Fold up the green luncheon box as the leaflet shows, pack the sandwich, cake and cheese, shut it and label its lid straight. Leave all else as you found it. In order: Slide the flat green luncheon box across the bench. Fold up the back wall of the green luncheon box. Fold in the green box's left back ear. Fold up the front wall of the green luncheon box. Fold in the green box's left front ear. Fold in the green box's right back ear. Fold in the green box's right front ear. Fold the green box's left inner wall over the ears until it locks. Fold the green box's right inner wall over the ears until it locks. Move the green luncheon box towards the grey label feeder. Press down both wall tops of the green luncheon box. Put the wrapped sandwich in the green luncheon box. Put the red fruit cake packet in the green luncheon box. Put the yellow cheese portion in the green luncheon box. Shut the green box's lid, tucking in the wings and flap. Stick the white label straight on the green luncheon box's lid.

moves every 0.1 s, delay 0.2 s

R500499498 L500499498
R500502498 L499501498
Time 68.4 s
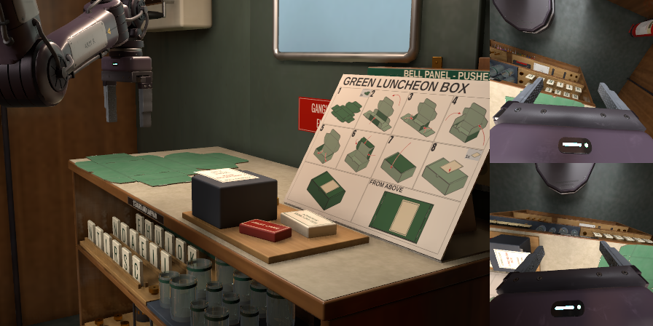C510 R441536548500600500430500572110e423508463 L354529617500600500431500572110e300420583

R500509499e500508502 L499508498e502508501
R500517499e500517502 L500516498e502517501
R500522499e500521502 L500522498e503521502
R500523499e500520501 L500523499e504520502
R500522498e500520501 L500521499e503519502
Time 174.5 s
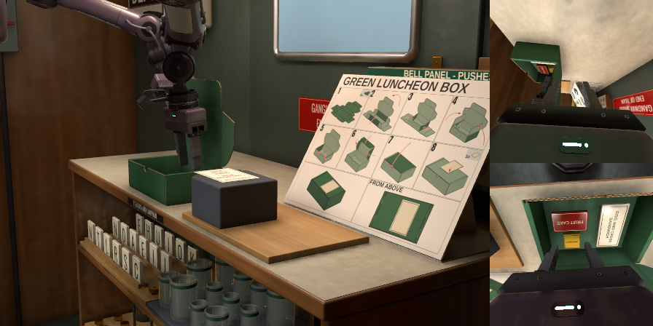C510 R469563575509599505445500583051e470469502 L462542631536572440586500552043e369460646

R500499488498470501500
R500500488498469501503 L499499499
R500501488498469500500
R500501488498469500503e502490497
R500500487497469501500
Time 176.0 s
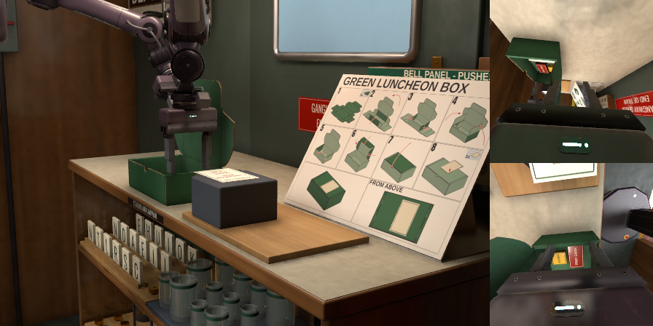C510 R470562559500600500414500449069e474456494 L463543626536572440586500552043e369461645

L484499477
L494499476
L503500478
L509499480
L511499481
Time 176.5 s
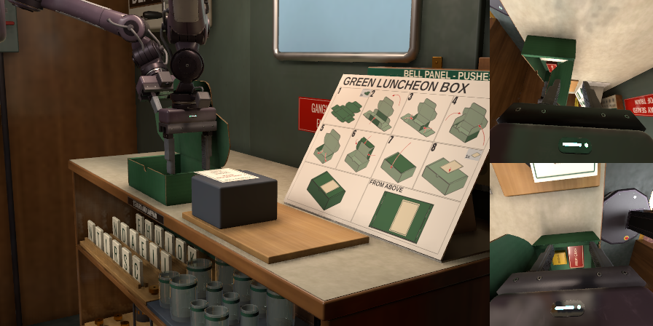C510 R470562559500600500414500448069e474457495 L455543617536572441585500552043e359462648

L513500483
L513500485500500500460
L511499490500500500460
L507499495500499500460
L504499498
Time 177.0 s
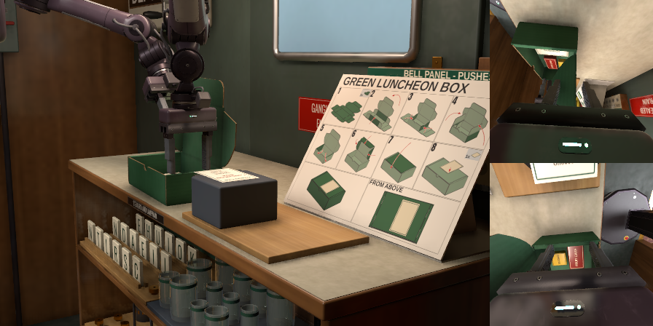C510 R470562559500600500414500448069e474457495 L461543608536572440586500551043e364463647

L502499499500500499460
hold
L501499499
hold
hold
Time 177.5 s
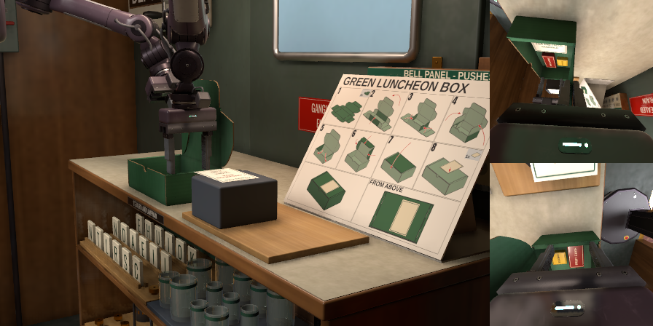C510 R470562559500600500414500448069e474457495 L462543608536572440586500552005e365464646

hold
hold
R508494486506500503493 L501501499
R517484473512500507481 L501503499
R525480466517501510500
R528482466520501512473
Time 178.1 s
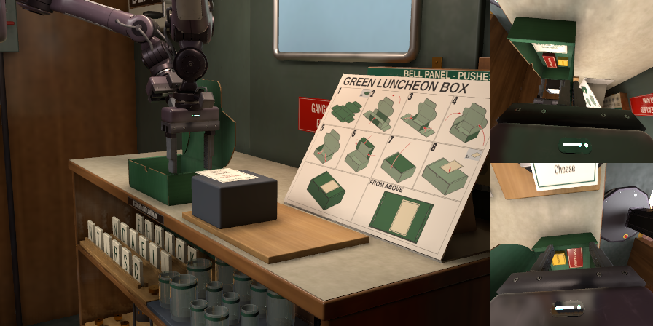C510 R471561557498600503415500448069e475456490 L463543608536571440586500551005e366464646

R532480476522500513500
R536476489523500513500
R538472504523500513500e497500488
R538471515521500512500 L498503501e505498499
R536477526515500509500
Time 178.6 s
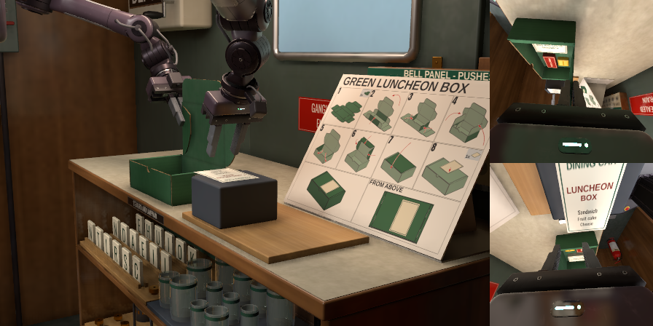C510 R490549544475587543414500449042e471455456 L463543607537571440586499552005e365464646

R529487533510500506500
R509499540505500503500
R488505540
R474505520
R468502500
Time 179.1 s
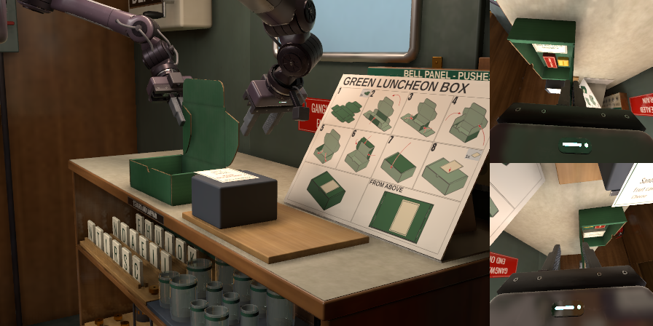C510 R504541559464572560414500448042e474458468 L463543607536571440586500552005e366463646

R465502497
R468502500
R476502507
R483501512
R488500512
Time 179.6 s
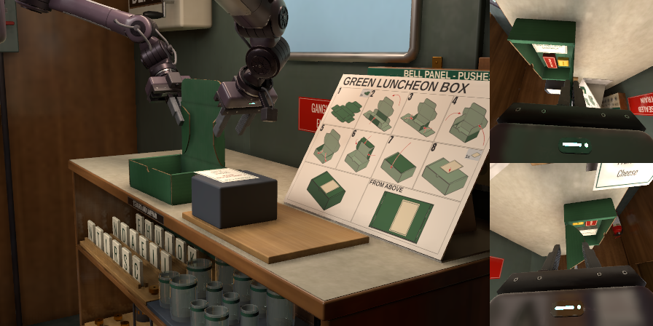C510 R489542562464572559414500448043e473460462 L463543609537572441585499552005e365463646

R489500510501500498493 L498504495501500499500
R485503502506500488500 L491505492507500490500
R481505494511501477500e488503464 L484507488513500479500
R477506492514500473500e485504462 L480510486516500474500
R478508493514500472500e485508469 L480512486516500474500
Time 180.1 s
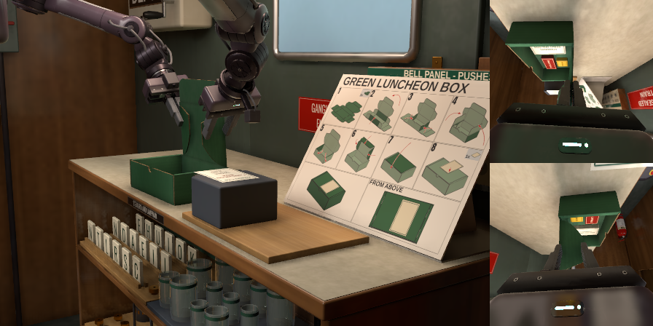C510 R482544566474573563415513449036e472462459 L462543607545571445585486552005e361463648

R481511495514501472500 L483515488516500475500
R484513496515501472500 L485517488516501475500
R485515497515501472500 L486519489516501475500
R486513494514501474506 L488518490515500476500
R489496480509500484500 L492513492509500485500
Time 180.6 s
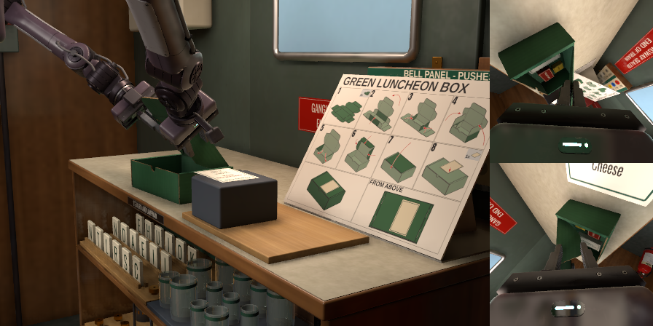C510 R474550560511558581435566462036e463466442 L453548602577553465563433539005e340470649

R494477469
R501462477 L498502498501501500500
R502455495499500500500 L498502498
R493463517494502504500
R481477532490503508500e519495520 L498502499500500501500
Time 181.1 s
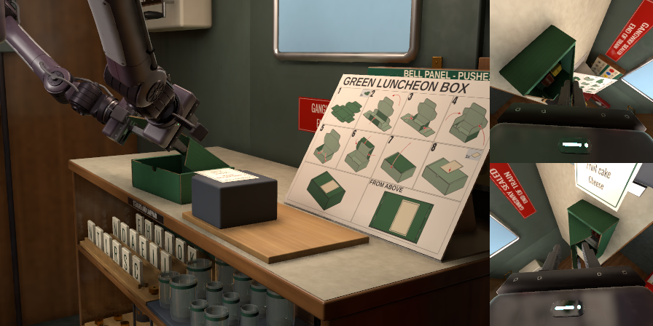C510 R471541551522546586449581470042e455465430 L450551600586541471549419531004e337476647

R473488539487504511500 L498502500
R470494540486505511500
R470496538486505511500
R471496536487505511500
R474496533488505510500e523493571
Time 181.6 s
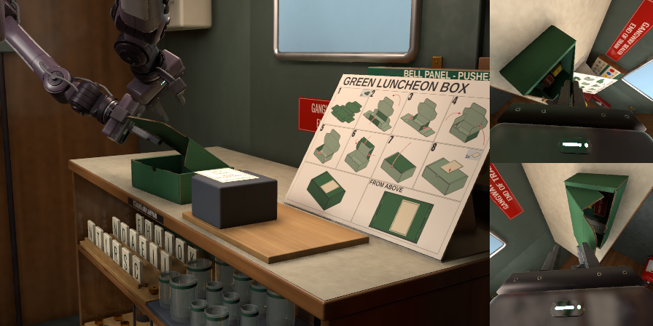C510 R459531569518566573435563459042e465463443 L450551600586542471550419530004e337476647

R476496530489504509500
R481497522491503506500
R487498512494503504500
R494499504
R498500500499500501500
